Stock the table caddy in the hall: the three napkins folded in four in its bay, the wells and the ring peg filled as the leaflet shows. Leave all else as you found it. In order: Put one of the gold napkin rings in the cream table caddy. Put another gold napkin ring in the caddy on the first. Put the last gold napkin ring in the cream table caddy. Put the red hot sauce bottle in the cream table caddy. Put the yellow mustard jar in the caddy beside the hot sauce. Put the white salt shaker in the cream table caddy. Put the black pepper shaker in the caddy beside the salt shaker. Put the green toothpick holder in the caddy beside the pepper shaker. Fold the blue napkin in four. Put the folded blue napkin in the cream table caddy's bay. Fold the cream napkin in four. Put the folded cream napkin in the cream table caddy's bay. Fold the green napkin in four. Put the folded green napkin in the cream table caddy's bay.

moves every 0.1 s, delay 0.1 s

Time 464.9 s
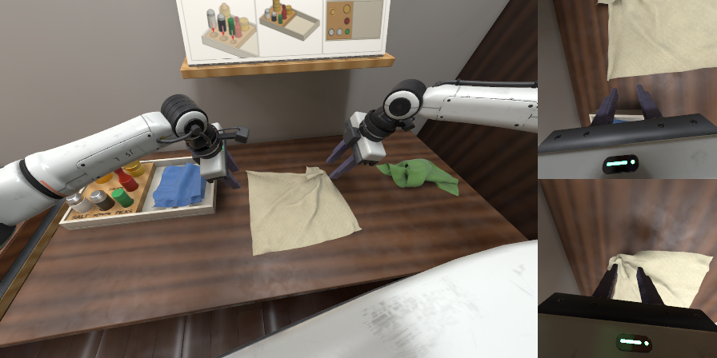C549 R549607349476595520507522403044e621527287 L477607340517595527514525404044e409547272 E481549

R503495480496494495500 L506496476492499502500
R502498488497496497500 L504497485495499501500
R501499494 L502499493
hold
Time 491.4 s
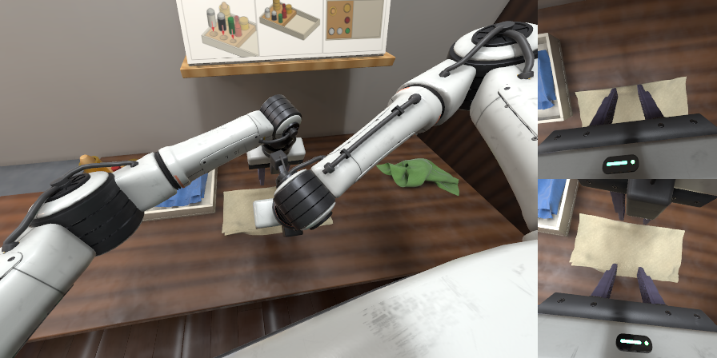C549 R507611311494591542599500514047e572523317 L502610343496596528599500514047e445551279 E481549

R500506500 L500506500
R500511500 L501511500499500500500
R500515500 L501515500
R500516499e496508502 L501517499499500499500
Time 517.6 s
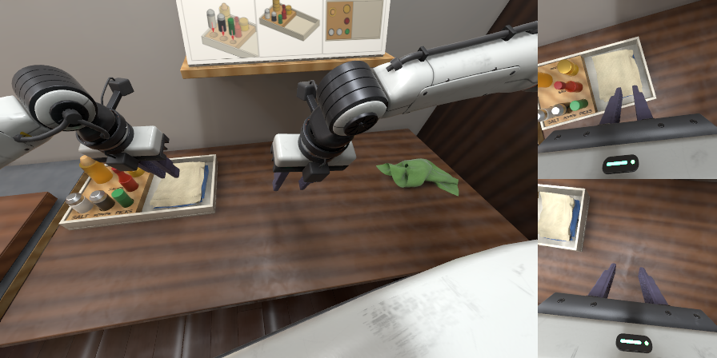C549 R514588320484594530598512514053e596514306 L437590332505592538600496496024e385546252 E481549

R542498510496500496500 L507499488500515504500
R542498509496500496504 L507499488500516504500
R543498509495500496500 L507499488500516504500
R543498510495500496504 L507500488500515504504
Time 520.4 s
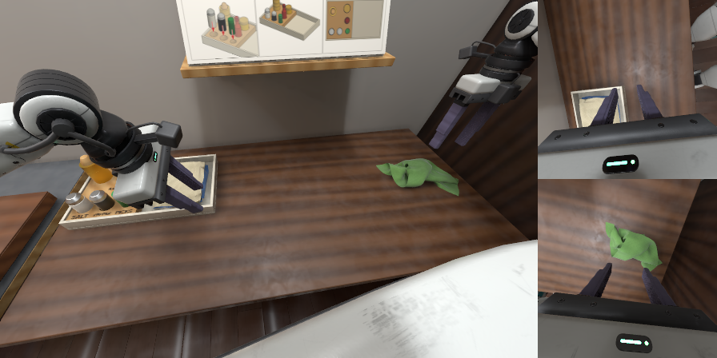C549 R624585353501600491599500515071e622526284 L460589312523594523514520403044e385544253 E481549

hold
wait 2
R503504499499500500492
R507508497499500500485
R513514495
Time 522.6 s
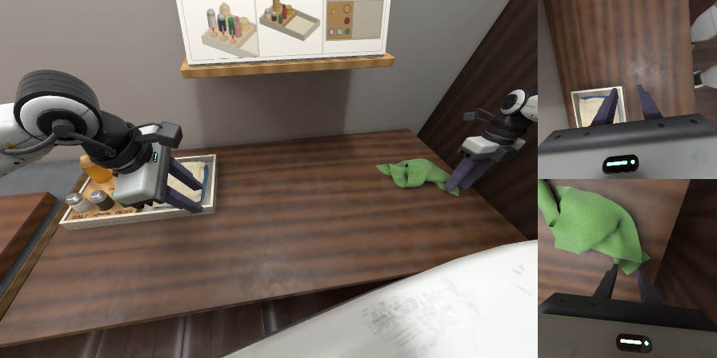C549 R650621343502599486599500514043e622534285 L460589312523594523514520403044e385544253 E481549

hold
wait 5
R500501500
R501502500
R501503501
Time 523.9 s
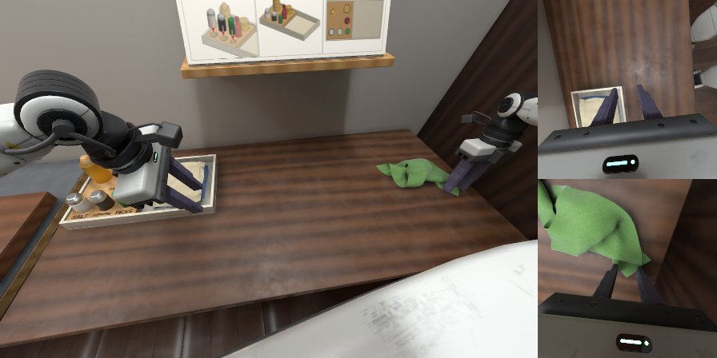C549 R650623343502599486599500514043e622535286 L460589312523594523514520403044e385544253 E481549

hold
R501502500499500500493
R501503500499500500504
hold
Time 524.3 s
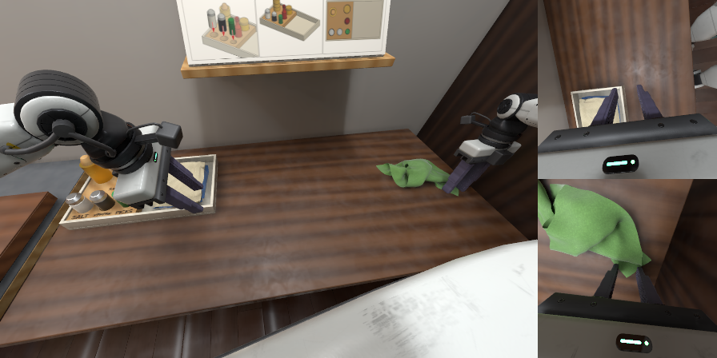C549 R650623343502599486599500514036e621535287 L460589312523594523514520403044e385544254 E481549

hold
R500504499500500500495
hold
R500503499
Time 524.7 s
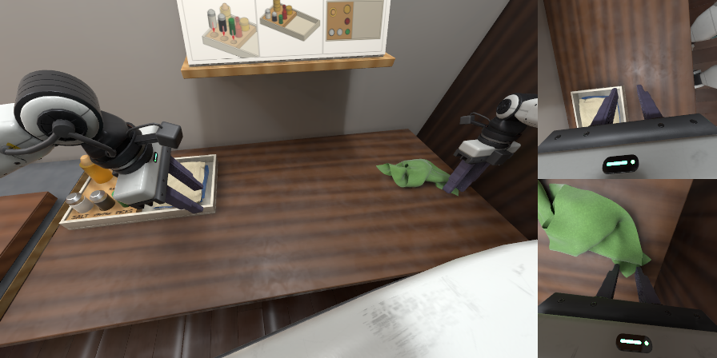C549 R650623343502599486599500514037e622535286 L460589312523594523514520403044e385544254 E481549

hold
hold
hold
R500504499500500500495
hold
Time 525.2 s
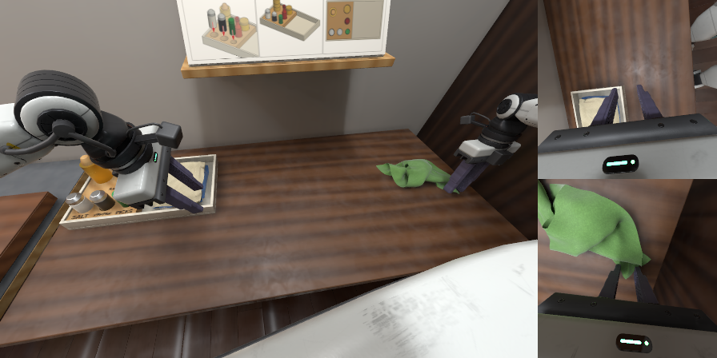C549 R650623343502599486599500514026e622535286 L460589312523594523514520403044e385544254 E481549

hold
R501503500
hold
hold
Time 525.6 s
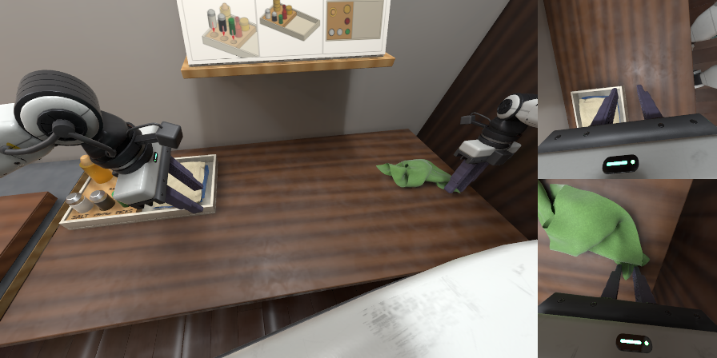C549 R650623343502599487599500514026e622535286 L460589312523594523514520403044e385544254 E481549

R500504499
hold
hold
R500503500
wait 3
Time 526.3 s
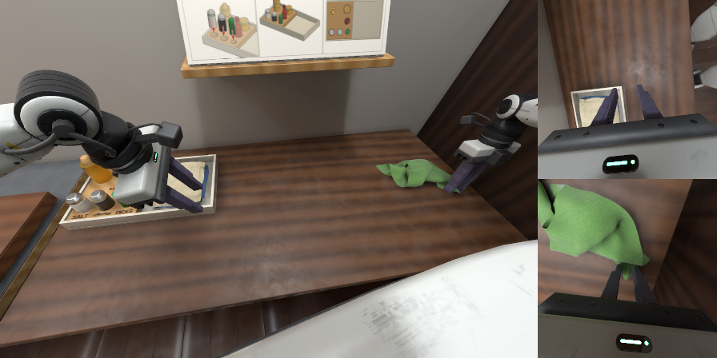C549 R650623343502599486599500514026e622535286 L460589312523594523514520403044e385544254 E481549

R500504499
hold
hold
R500503500
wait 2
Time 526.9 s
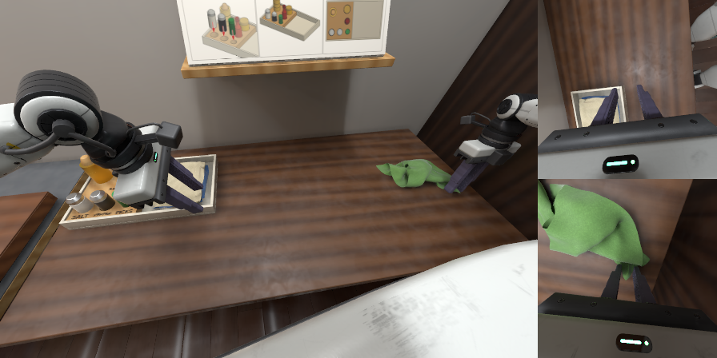C549 R650623343502599487599500514026e622535286 L460589312523594523514520403044e385544254 E481549

hold
R500504499
hold
hold
R500503500
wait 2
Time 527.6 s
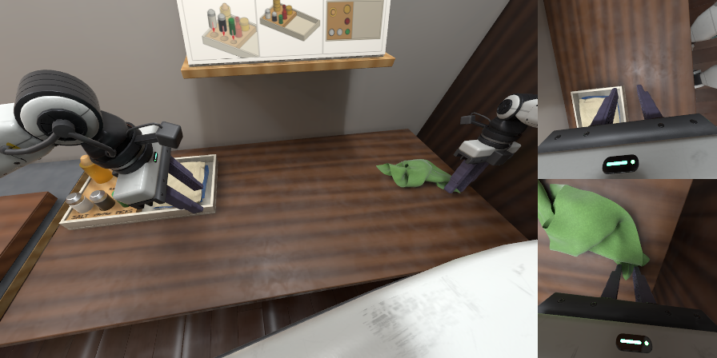C549 R650623343502599487599500514026e622535286 L460589312523594523514520403044e385544254 E481549

hold
R500504499
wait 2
R500503500
hold
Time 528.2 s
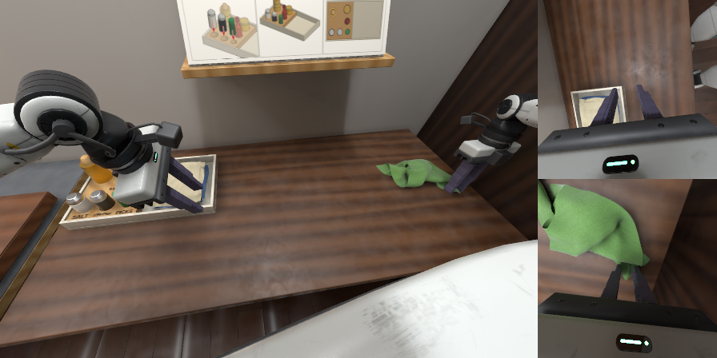C549 R650623343502599487599500514026e622535286 L460589312523594523514520403044e385544254 E481549

hold
hold
R500504499
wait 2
R500503500
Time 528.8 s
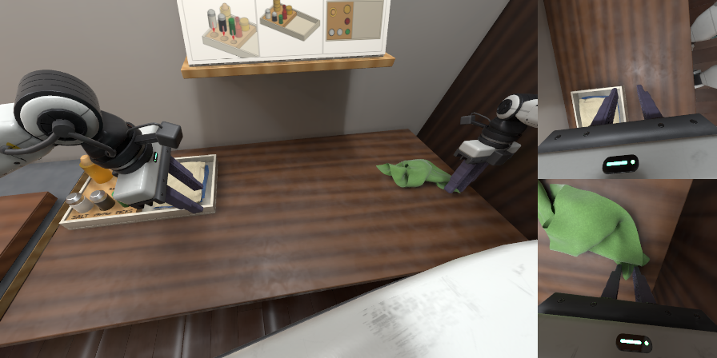C549 R650623343502599487599500514026e622535286 L460589312523594523514520403044e385544254 E481549

hold
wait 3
R500504499
hold
hold
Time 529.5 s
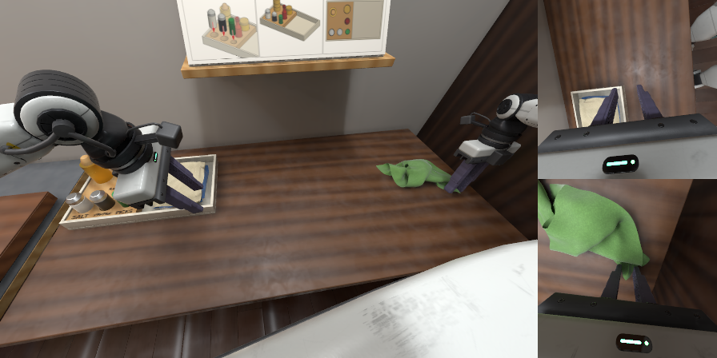C549 R650623343502599487599500514026e622535286 L460589312523594523514520403044e385544254 E481549

R500503500
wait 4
R500504499499499500494
hold
R500503500
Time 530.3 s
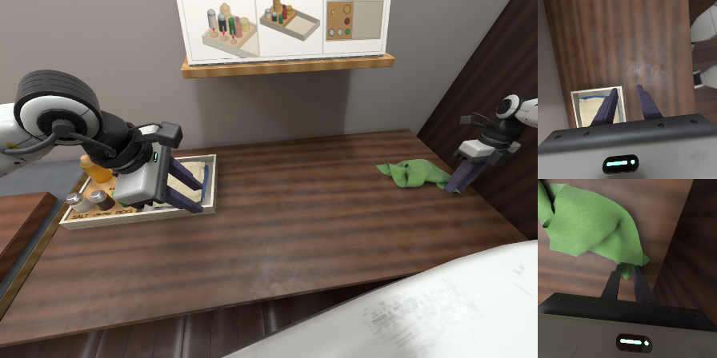C549 R650623343502599486599500514026e622535286 L460589312523594523514520403044e385544254 E481549

hold
hold
R501504499
R501504499500500500495
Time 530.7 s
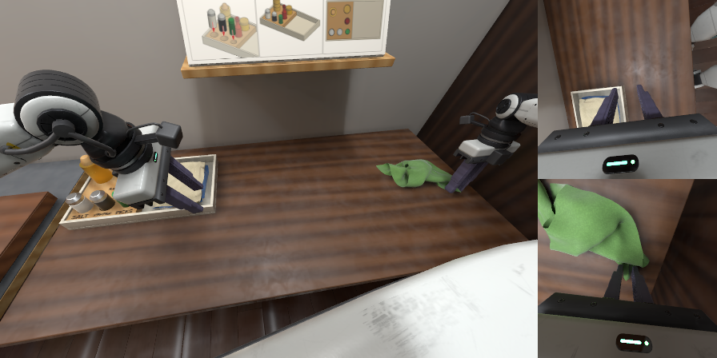C549 R650623344502599486599500515021e622535286 L460589312523594523514520403044e385544254 E481549

hold
R500503499
hold
R501503499499500500494
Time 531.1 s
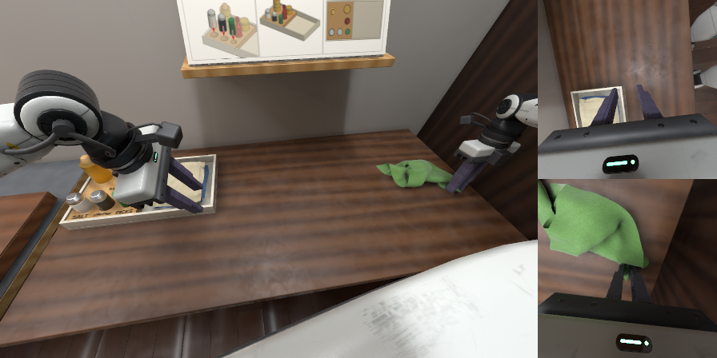C549 R650623343502599486599500515016e622535286 L460589312523594523514520403044e385544254 E481549

hold
hold
R501504499500500500500
R500504499500500500497
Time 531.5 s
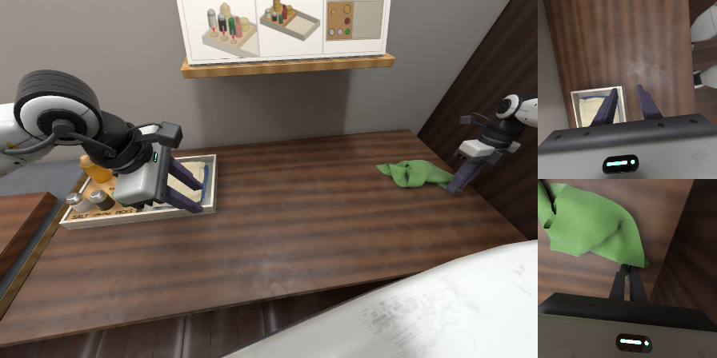C549 R650623343502599486599500515010e622536286 L460589312523594523514520403044e385544254 E481549

R501503500500500500505
hold
R500504499
R500504499499500500495
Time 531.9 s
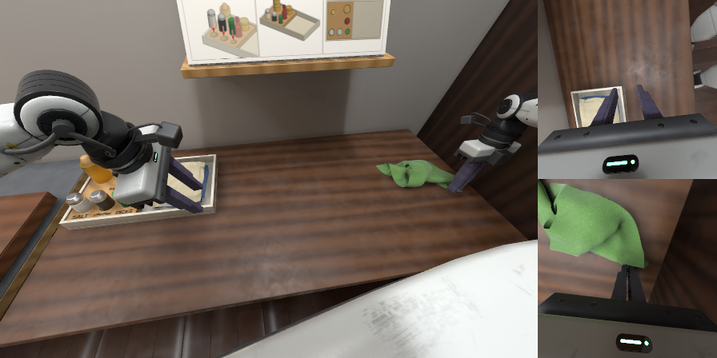C549 R650623343502599486599500514005e622535286 L460589312523594523514520403044e385544254 E481549

hold
R500503500
hold
R500504499500500500500
